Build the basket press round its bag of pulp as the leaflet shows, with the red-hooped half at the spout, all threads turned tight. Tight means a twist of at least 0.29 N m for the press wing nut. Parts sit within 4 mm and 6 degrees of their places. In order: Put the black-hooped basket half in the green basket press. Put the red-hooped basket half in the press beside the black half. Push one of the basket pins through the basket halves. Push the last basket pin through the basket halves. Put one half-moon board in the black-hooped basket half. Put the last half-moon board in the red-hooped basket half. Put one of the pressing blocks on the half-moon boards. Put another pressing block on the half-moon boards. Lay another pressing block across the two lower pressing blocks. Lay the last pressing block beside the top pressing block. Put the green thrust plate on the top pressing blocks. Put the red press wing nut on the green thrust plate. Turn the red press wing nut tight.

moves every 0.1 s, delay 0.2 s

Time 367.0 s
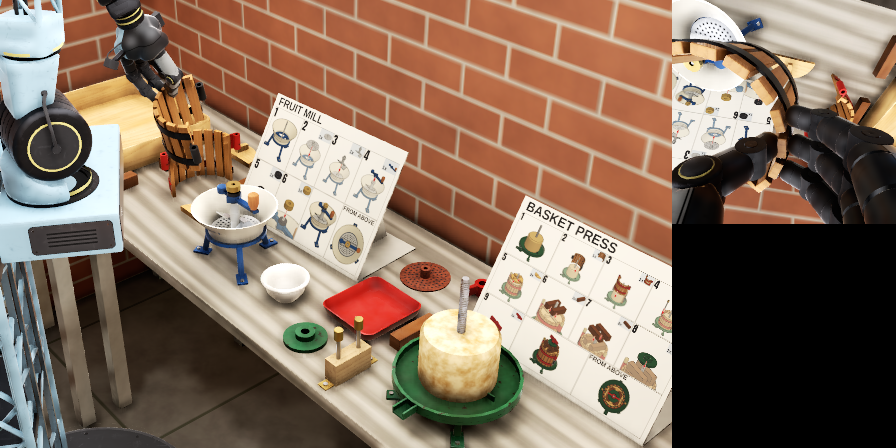C532 R412710726528593524426505567005t500485675i530509677m500513678r470506676e376560632

R550493468499517499500
R549494470499517499500
R549496467499517499500
R549497466499517499500
R548498467499517499500i500491496
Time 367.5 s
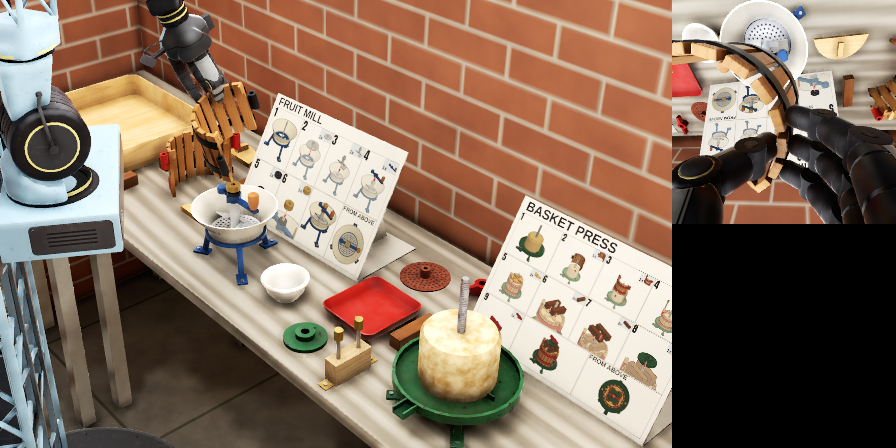C532 R441705709534593514453504588005t500485675i530509677m500513678r470506676e375560629

R547498467499517499500
R548498465499516499500
R548499465498516499500
R548499465498517499500
R548500466499517499500
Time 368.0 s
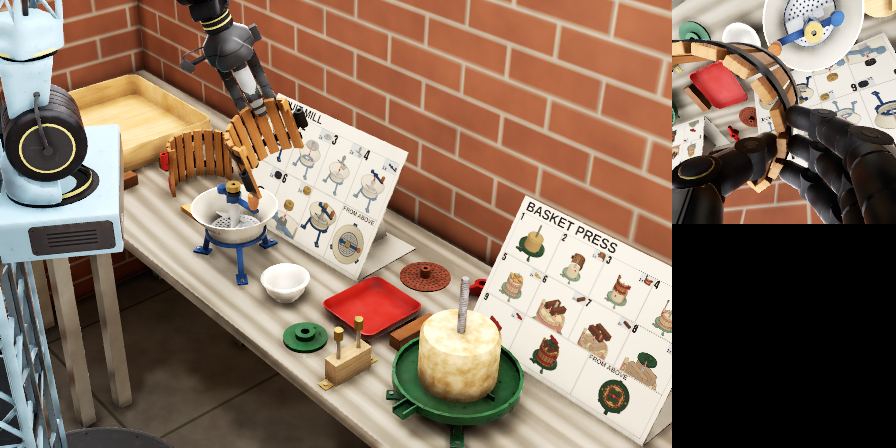C532 R465705692537593504480504598005t500485675i530509677m500513678r470506676e383560630

R548501465499517499500
R547501464499517499500
R547501465499517499500
R547501464499517499500t500520491m500484493
R547501464499517499500
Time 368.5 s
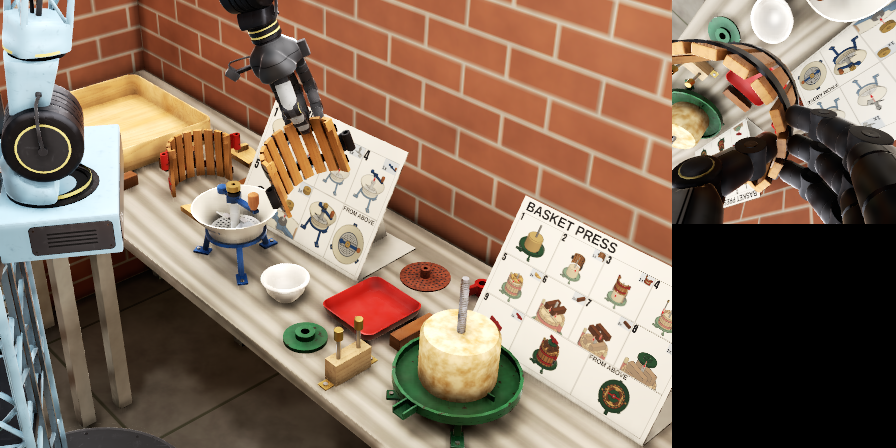C532 R489706674536593492509505599005t500485675i530509677m500513678r470506676e397562631

R547501464499518499500
R547502465499518500500
R547502464499518500500
R547503463499518500500
R547503463499518499500
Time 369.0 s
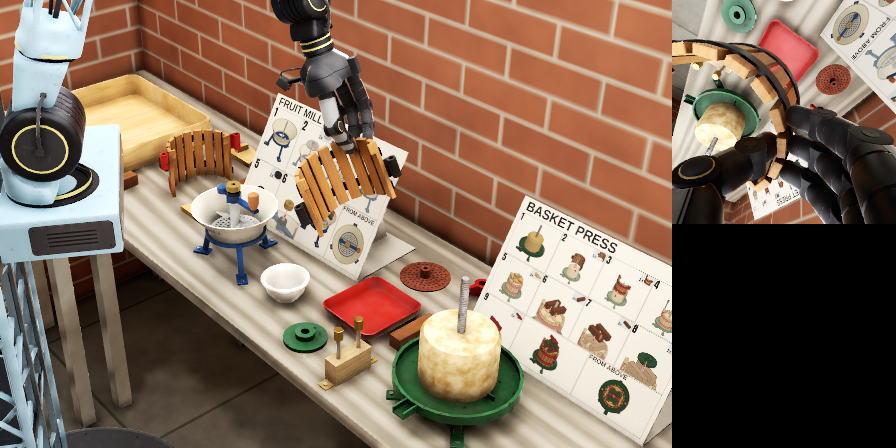C532 R512707656532593482539505592005t500484675i530509677m500513678r470506676e414566630

R547503463499518499500
R546503463499519499500e540518495
R545503463499519500500e540520494
R545504462499519500500
R545505462499519500500
